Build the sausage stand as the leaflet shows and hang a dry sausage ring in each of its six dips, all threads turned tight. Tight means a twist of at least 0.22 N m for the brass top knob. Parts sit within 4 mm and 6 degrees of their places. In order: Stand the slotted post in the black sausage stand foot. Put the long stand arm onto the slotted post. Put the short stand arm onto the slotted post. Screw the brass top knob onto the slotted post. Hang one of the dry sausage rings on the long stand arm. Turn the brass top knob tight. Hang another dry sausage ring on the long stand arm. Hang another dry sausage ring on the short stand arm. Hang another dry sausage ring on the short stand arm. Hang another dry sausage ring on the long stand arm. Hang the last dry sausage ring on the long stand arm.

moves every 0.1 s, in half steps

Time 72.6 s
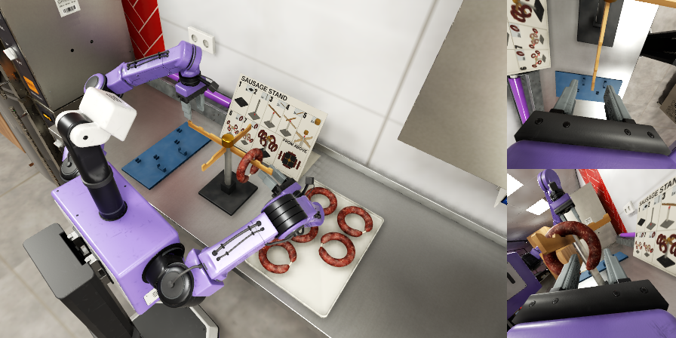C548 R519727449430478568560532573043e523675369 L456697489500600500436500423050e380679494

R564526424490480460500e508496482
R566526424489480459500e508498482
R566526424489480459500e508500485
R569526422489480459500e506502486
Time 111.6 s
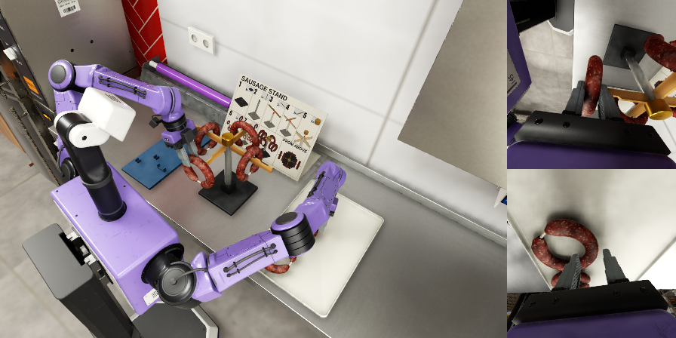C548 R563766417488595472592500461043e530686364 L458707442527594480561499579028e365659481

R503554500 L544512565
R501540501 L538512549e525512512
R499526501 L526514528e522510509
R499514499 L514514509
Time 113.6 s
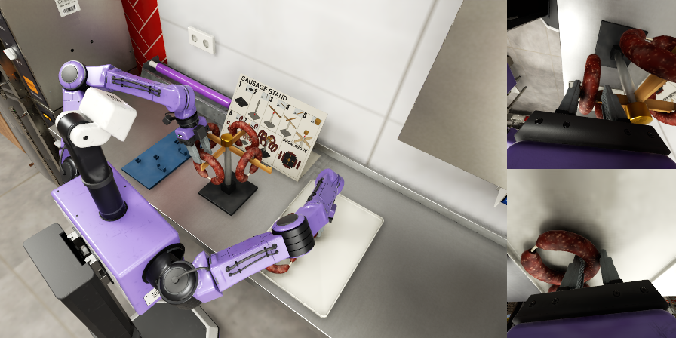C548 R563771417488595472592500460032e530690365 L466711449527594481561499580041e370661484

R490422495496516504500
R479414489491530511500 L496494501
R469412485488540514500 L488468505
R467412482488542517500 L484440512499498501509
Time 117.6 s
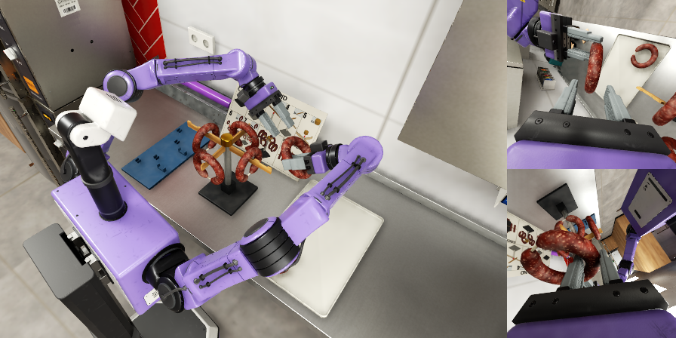C548 R529678415426555538439469427031e511648334 L527668437559561447439577520050e412650461

R497498500
hold
hold
hold
hold
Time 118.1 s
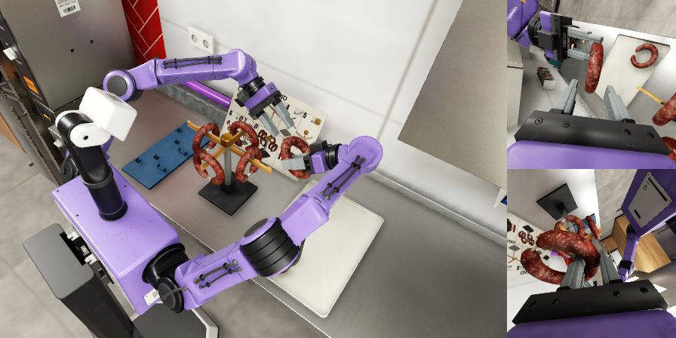C548 R529678415426555538439469427031e511648334 L527668437559561447439577520050e412650461

L513516488497502500500
L528532477496502501500
L536540469
L535534473
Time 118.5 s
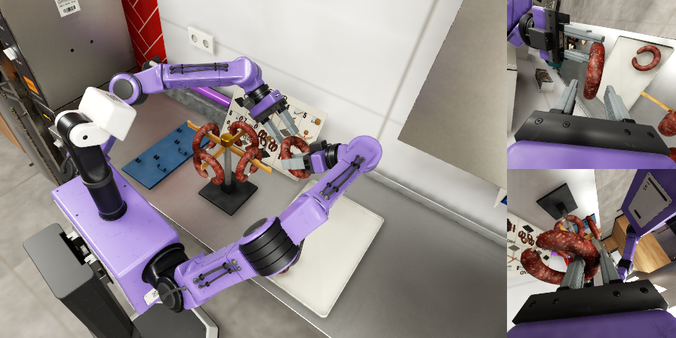C548 R529678416426555538439469427031e511648334 L532673433558560446438576519050e416652460

L523524478
L512514486
L503504494
hold
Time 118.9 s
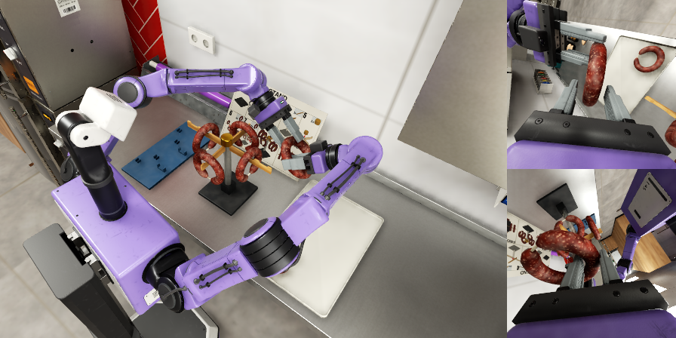C548 R529678415426555538439469427031e511648334 L534676431558560446438576519050e419654459

hold
L500500500500500500460
L500500500500500500460
L499498499500500500461
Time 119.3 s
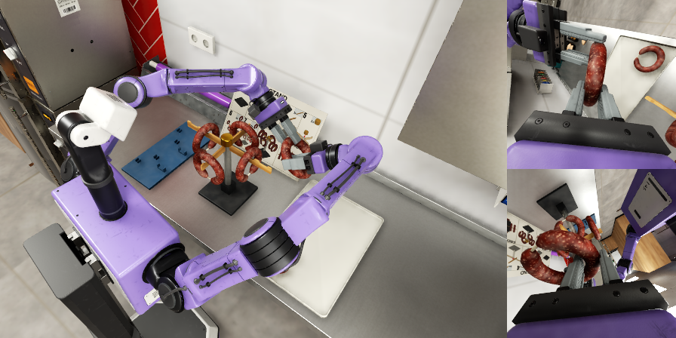C548 R529678415426555538439469427031e511648334 L534676431558560446438576519028e419654459

hold
hold
hold
L500500500
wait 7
L499500501
hold
hold
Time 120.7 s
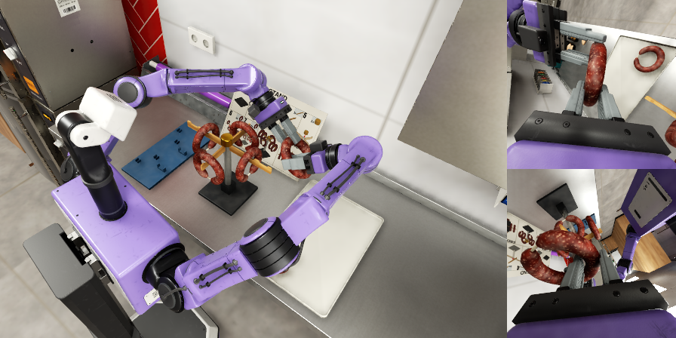C548 R529678415426555538439469428031e511648334 L534676431558560446438576519028e419654459

R500498500500500500514
hold
hold
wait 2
R500498497
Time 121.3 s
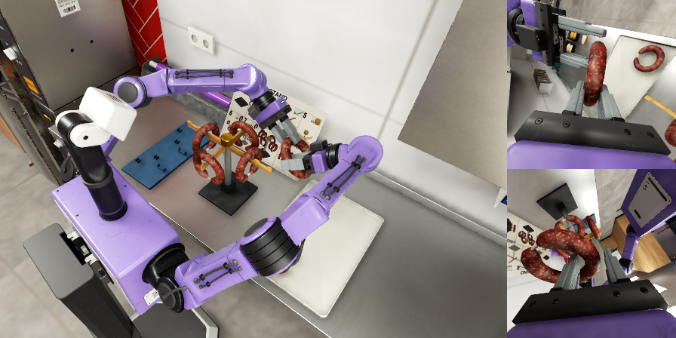C548 R529677415426555538439469428045e511648334 L534676431558561446438576519028e419654459

R504496496 L500498500499500499500
R512490492
R523482487
R537472482
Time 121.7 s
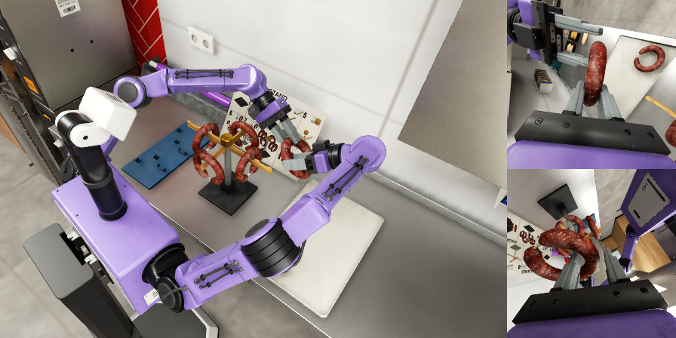C548 R531676414426556538439469427045e512649334 L534676431559560446439577519028e419654459

R546486473497498494500 L483488514503502503500
R554522464494496481500 L455472539505504509500
R544570465488494470500 L426458564508506514500
R525604474486492464500e480482505 L409454579508508517500
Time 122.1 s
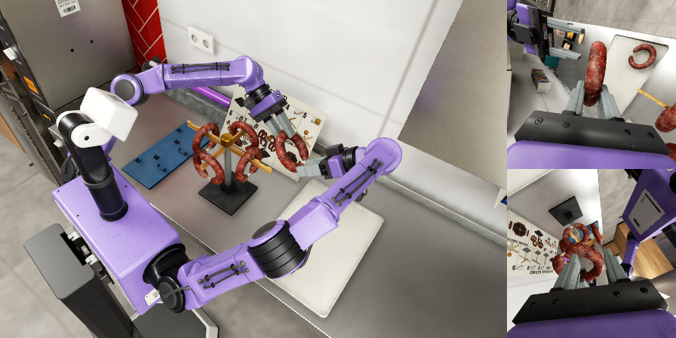C548 R540679408431563535437472427045e514651335 L528673436555564446436573522028e415652460

R505624485484492463497 L401458584509508519500
R495630488484492463500 L399464586511508520500
R493634490484492460500 L402470586511508520500
R493632490484492460500 L402474583511508520500
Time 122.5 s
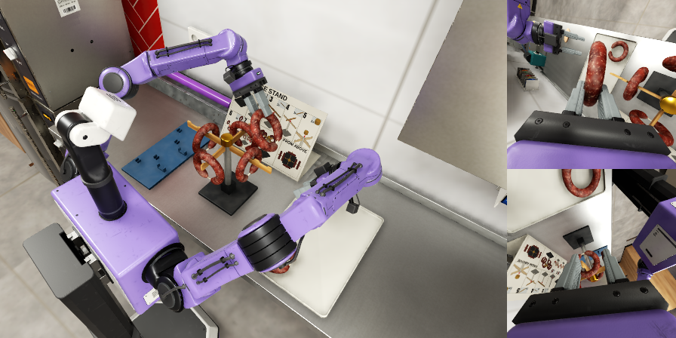C548 R540701406445580525436479426042e510647335 L511666451544573448429564529028e408650464

R493630490484492460500 L402478583511508520500
R490630493486492461500e471480527 L399482586511508520500
R489628494486492461500 L398486587511510520500
R487628495486492461500 L398492587511510520500
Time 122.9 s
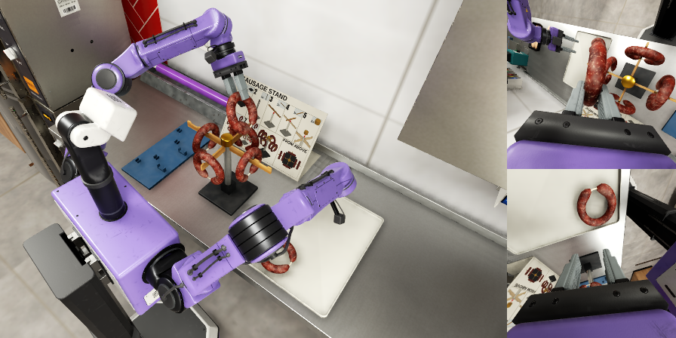C548 R539725405464592515436488424042e505644340 L493663466533581451424553537028e402650468

R489628497486494461500 L398498587511508520500
R490628495486494461500 L399504586511508520500
R492628497486492461500 L398510584511508520500
R494626497486492461500 L398518584511508520500e464508526
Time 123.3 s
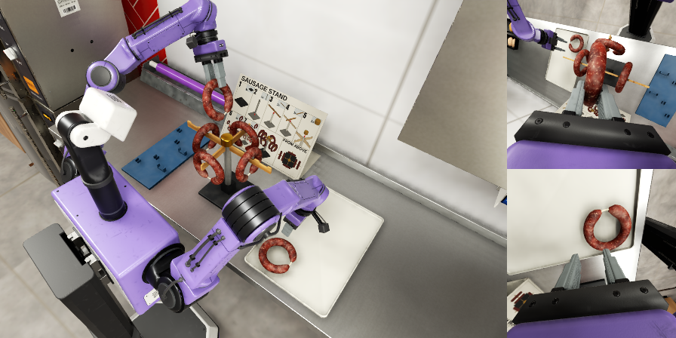C548 R537748404486599505437495422042e502643350 L476663481520587455420541544028e397651471

R494602500488494470500 L397528583511508520500e459510527
R497560500494498481500 L398540581511508520500e455510525
L402552577511508520500e454506518
R500502500 L410564568512508522500e451504515
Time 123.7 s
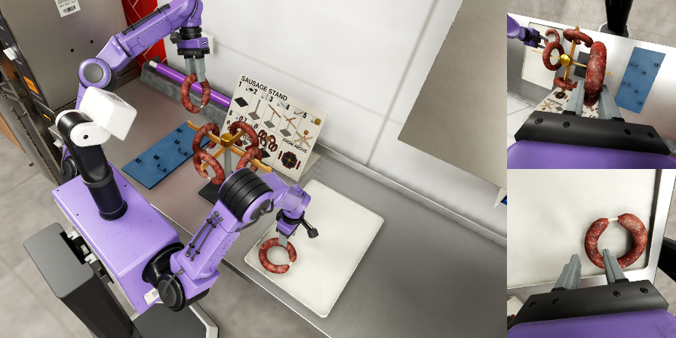C548 R537762404500600500439500421042e500645361 L458669496508592461418529550028e389652476

L417578558512510522500e450504514
R500500500500500500500 L428594548511510520500e448514521
L441608539511508520500e451526527
L457618524511508520500e459538533
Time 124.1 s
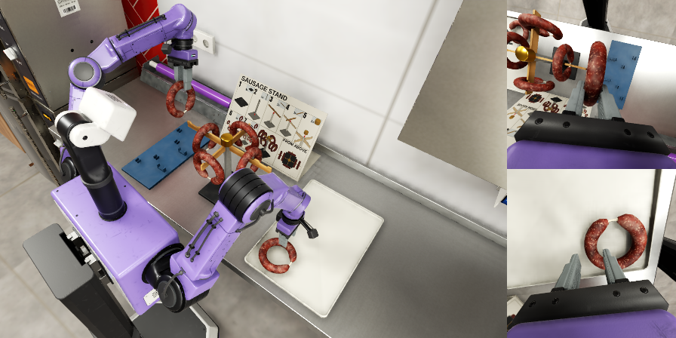C548 R537762404500600500439500421042e500645361 L444685505494594467418515556028e379654479

L483616502511508520500e479538530
L512606478509508519500e503530524
L527580470508506514500
L522544477505504509500
